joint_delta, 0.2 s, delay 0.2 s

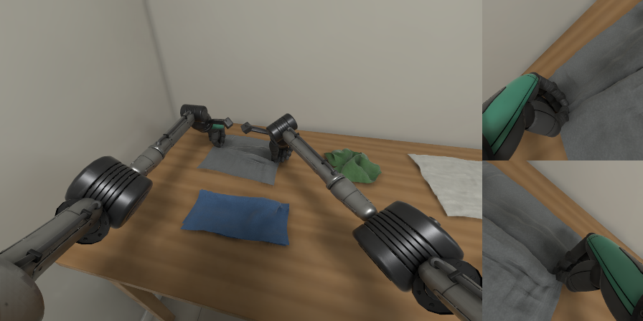R joints 64 -2 -46 49 11 -69 46, 682 -22 875, 1 0 -100, 99 -14 1, 0, tips 13 43 124, 22 48 125, 2 50 125, -13 47 122, -27 49 109. L joints 69 11 -33 33 36 -54 -4, 734 203 872, 1 1 -100, -98 18 0, 0, tips 18 -48 117, 21 -60 122, 4 -61 122, -12 -65 122, -28 -67 109. Torso joints 274. Base. Head 9 35. Camera 125 13 1337, 75 12 -65, 15 -99 -1

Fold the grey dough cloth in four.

R501496499485500509498500t507533482i497480489m503490495l500501500 L505492499477501508492501t501487495i499515496m500508499r500508500l500508500 B500500500 E500500
